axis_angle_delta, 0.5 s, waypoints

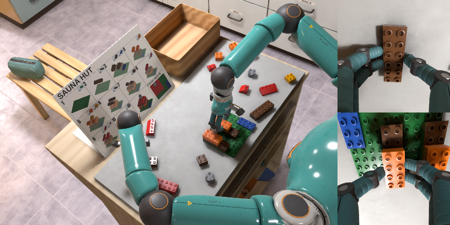R 443 -3 924, 1 0 -100, -2 100 0, 25, tips 0 -20 145, 12 22 146, -12 22 146. L 591 272 897, 0 1 -100, 58 -81 -1, 30, tips 0 24 145, 12 -24 146, -12 -23 147. Base. Camera 46 583 1951, 45 -40 -80, -77 -63 -13

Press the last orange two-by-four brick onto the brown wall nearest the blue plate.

right position: 0.0 0.0 -1.3; rotation: 0.96 0.28 -0.06 1.0; gripper: 1.1; thumb: 0.0 2.3 -1.1; index: 0.0 -2.1 -0.8; middle: 0.0 -2.0 -0.7
left position: 0.0 0.0 0.0; gripper: 1.1; thumb: 0.0 -2.6 -1.1; index: 0.0 2.0 -0.7; middle: 0.0 2.1 -0.7
base: 0.0 0.0 0.0
